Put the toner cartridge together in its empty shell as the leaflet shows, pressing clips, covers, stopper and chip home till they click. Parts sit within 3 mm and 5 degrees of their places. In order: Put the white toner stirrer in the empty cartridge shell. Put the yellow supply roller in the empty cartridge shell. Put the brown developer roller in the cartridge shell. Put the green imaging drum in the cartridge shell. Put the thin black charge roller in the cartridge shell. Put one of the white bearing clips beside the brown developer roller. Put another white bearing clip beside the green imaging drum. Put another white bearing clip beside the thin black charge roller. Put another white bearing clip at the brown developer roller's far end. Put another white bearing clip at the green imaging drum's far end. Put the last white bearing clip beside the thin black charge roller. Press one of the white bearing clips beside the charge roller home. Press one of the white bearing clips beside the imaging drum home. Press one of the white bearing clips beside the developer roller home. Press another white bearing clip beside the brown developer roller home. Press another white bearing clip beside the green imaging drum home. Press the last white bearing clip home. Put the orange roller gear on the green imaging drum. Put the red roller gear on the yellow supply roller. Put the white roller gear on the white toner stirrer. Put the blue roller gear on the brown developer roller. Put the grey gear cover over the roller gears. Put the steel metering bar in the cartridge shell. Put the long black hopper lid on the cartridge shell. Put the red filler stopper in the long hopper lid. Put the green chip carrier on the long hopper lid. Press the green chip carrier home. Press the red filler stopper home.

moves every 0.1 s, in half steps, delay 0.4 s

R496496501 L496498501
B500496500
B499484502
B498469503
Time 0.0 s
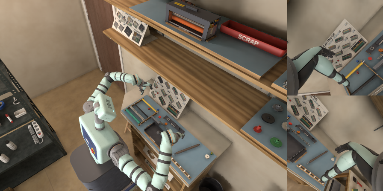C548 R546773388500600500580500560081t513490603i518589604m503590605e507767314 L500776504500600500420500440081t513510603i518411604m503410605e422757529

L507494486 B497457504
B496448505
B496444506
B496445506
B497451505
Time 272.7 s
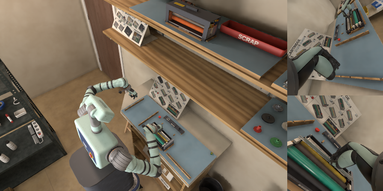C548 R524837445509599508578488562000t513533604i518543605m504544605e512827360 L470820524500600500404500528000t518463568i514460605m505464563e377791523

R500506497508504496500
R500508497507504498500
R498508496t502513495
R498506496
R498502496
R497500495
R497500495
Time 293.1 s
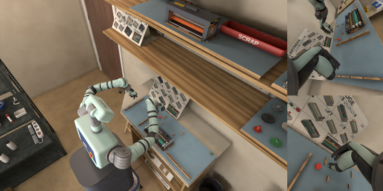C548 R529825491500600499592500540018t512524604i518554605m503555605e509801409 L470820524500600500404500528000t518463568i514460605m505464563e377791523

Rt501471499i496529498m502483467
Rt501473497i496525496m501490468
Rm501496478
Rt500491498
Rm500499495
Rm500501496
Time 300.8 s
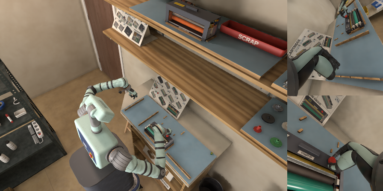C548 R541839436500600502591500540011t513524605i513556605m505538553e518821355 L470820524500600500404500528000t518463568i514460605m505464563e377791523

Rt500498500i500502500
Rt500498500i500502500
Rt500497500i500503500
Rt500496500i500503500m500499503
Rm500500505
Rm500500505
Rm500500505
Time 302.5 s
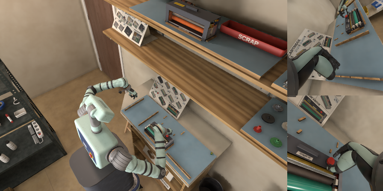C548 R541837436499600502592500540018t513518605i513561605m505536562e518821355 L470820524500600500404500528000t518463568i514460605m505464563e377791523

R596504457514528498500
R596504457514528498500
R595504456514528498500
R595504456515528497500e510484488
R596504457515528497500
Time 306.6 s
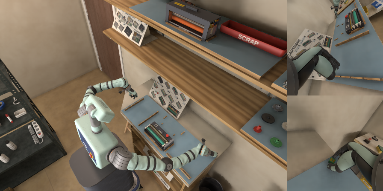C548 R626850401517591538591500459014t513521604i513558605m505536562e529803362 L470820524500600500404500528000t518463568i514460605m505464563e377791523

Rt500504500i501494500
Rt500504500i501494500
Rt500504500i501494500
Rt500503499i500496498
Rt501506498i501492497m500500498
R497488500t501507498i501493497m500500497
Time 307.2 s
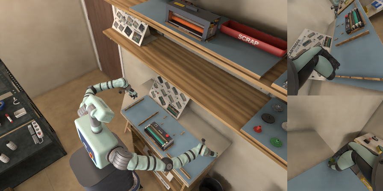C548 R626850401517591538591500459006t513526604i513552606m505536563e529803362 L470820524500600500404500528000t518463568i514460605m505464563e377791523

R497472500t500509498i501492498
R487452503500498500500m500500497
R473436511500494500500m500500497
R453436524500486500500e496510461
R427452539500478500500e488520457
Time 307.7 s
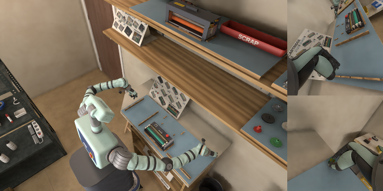C548 R626850401517591538591500459004t513526605i513549605m505536561e530803362 L470820524500600500404500528000t518463568i514460605m505464563e377791523

R411472549502474501500t501508498m500500497e482528462
R406486553502472501500
R403494553500470503500
R402498555500470503500
R404500556500470503500
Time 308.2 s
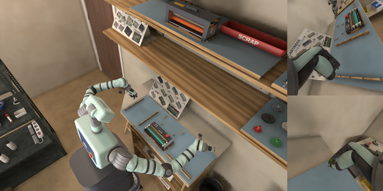C548 R617836406514591539595499468003t512527605i513549606m506536557e528806352 L470820524500600500404500528000t518463568i514460605m505464563e377791523

R405498554502470501500
R405498554502472501500
R402498555500472503500
R404498556499470502500
R404498556500470500500e494510513
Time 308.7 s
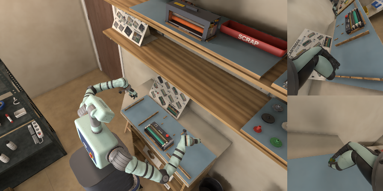C548 R591835421503591542600499494003t512527605i513549606m506537555e522814346 L470820524500600500404500528000t518463568i514460605m505464563e377791523

R402498555502470501500
R403498553500470503500
R405498554500470503500
R404498556502472501500t502508498m500501499
R405498554500472500500
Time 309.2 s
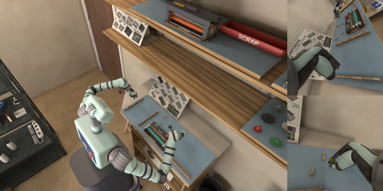C548 R565835437493591541598499520003t512527605i513549606m506537555e519819347 L470820524500600500404500528000t518463568i514460605m505464563e377791523

R409498552500472500500
R414498549502474501500
R422500543502476501500
R440504534499482502500
R460506521500488500500
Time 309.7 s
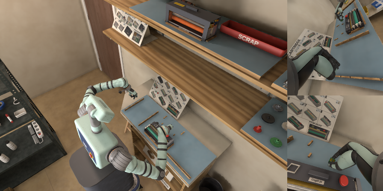C548 R538835452482591537589499545004t513527605i513549606m506537554e517823355 L470820524500600500404500528000t518463568i514460605m505464563e377791523

R477504510502492501500
R492500501
hold
hold
hold
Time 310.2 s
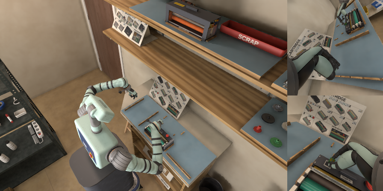C548 R520836463475591533579500561004t513527605i513549606m506538554e514825364 L470820524500600500404500528000t518463568i514460605m505464563e377791523

hold
hold
hold
R503498497
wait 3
R500498497
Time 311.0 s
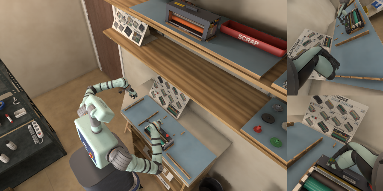C548 R519837463474591533578500563004t513527605i513549606m506538554e514825364 L470820524500600500404500528000t518463568i514460605m505464563e377791523

R501500498502500501500
R503502497
R503502497502502501500
R501506498
R500510497
R500510497
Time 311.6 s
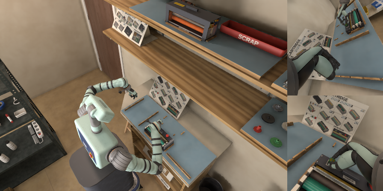C548 R519837463473590533578500563004t513527605i513549606m506538554e514825364 L470820524500600500404500528000t518463568i514460605m505464563e377791523

R500508497
R500504497
hold
hold
hold
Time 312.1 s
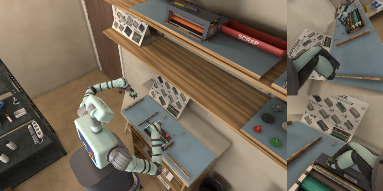C548 R520840463473590534578500562004t514527605i513549606m506538554e513826363 L470820524500600500404500528000t518463568i514460605m505464563e377791523

hold
Rt500504499i501496499 L508500486500496497500
Rt499500500i500499500 L519502474501490496500
Rt500499500i500501500 L532506457499484494500
Rt500498500i500502500 L542510441498480490500
R500494497t500498500i499502500 L552512429497476487500
R498484499t500497500i499503500 L558514421498472486500
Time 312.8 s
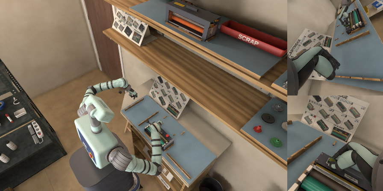C548 R520840463473590534578500562004t514527605i513549606m506538554e512826363 L470821523501600500404501527000t518463568i514460605m505464563e378791523

R498464499t499495499i499507499m500500502 L560516420498472486500e556554478
R499442494t500498499i500506499 L561516418498472486500e564562469
R507420482500496497500t499500500i500504500m500498504 L560516420498470486500
R515410469497490495500i500501500m500499504 L560516420500470484500
R528420446495484491500 L561516418500470484500
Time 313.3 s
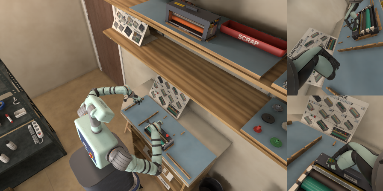C548 R520839463473590534579500562008t514524605i513551606m506538554e513826363 L483824507509600499401509507000t518463568i514460605m505464563e385798521

R537440425492478488500 L561516418498470486500
R543466411490474487500m500500502 L560516420498472486500
R548484405490472484500e511474416 L557518423500472487500
R549492404490472484500e501480416 L548518431499474489500
R547496404488472483500m499500502e494478418 L541518443500480490500
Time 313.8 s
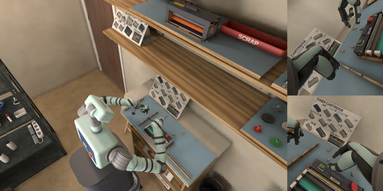C548 R523820456475592531574498567012t513522605i513557605m506536559e521816361 L500829486522597502405522479000t518463568i514460605m505464563e404814510

R547496404488472483500e489478422 L527516460501486493500
R548498405487472484500e484480428 L513514477499490494500
R548498405487472484500e482482437 L505508491
R545498406488472483500e480484442
R541502415490474484500e480488451
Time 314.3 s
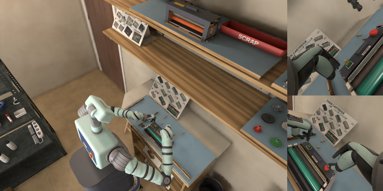C548 R537816430483597516555495584012t513522605i513557605m506536561e524808339 L516834467532595507415531457000t518463568i514460605m505464563e421825491

R537504425490478487500e482490462
R527506444492486491500e488496477
R514508467494492495500
R506506487497496497500
hold
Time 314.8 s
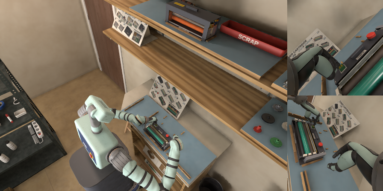C548 R550816405496600504531497595012t513522605i513557605m505536562e518804321 L518836464534594508418533453000t518463568i514460605m505464563e423827487

hold
hold
hold
hold
L497498500
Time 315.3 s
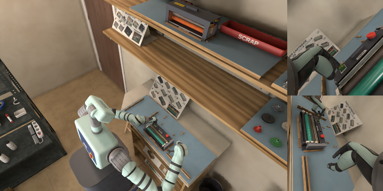C548 R555818397500600500523500597012t513522605i513557605m505536562e516804317 L518836464534594508418533453000t518463568i514460605m505464563e423827487

R496496502 L495498503
R493496502
L496498502
R497496500
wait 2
L498500499
L500504497
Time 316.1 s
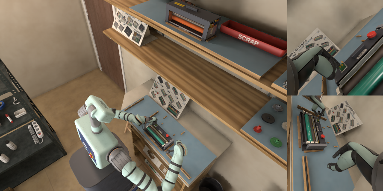C548 R554818397500600500523500597012t513522605i513557605m505536562e516804317 L518837464534594508418533453000t518463568i514460605m505464563e423827487

L501506498
L500508500
L497512500
L499516502
L499516502
Li500502499
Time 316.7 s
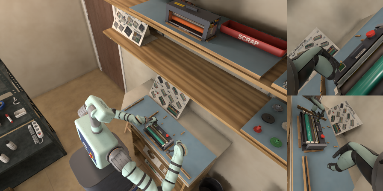C548 R554818397500600500523500597012t513522605i513557605m505536562e516804317 L518838464534594508418533453000t518463568i514460605m505464563e423827487

hold
hold
Li501506498
hold
hold
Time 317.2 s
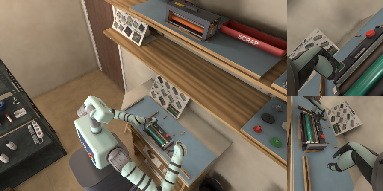C548 R554818397500600500523500597012t513522605i513557605m505536562e516804318 L518839464535593508419534453000t518463568i514458605m505464563e422827487

L499520502i501504499
L499522502
hold
Li501505498
L502522501
